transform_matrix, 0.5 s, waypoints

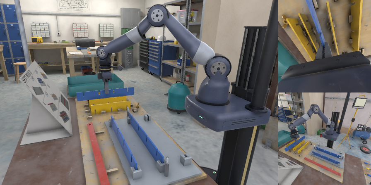R 559 -287 89, 0 0 -100, -7 100 0, 4. Base. Camera 664 752 434, -26 -91 -32, -96 28 1
matrix: -0.998 -0.070 0.000 0.559 -0.070 0.998 0.003 -0.287 0.000 0.002 -1.000 0.089; gripper: 0.004
base: 0.000 0.000 0.000

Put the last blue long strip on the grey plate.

matrix: -0.949 -0.316 0.001 0.532 -0.316 0.949 0.001 -0.218 -0.001 0.001 -1.000 0.145; gripper: 0.000
